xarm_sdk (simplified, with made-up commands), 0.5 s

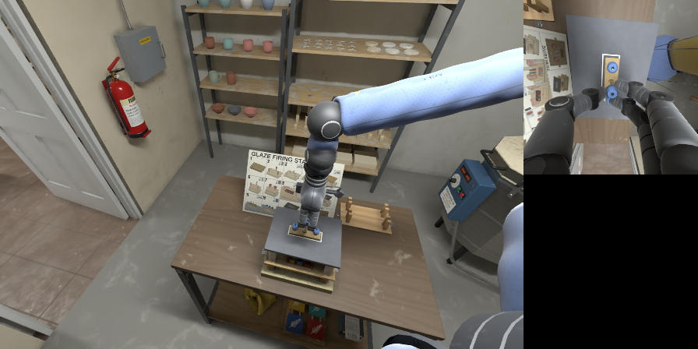R 543 -286 274, -2 0 -100, -87 49 2, 7, tips 0 -17 176, 15 15 178, -15 9 178. Base. Camera 137 -28 906, 71 -18 -68, -25 -97 0
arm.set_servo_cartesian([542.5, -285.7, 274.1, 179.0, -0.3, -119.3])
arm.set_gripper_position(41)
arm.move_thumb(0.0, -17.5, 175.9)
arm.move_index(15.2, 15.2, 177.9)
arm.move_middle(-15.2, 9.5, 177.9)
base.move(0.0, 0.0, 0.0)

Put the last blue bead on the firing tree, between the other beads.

arm.set_servo_cartesian([544.2, -283.4, 265.9, 179.0, -0.3, -119.3])
arm.set_gripper_position(0)
arm.move_thumb(0.0, -12.5, 173.9)
arm.move_index(15.2, 9.2, 175.9)
arm.move_middle(-15.2, 6.5, 177.0)
base.move(0.0, -0.1, 0.0)
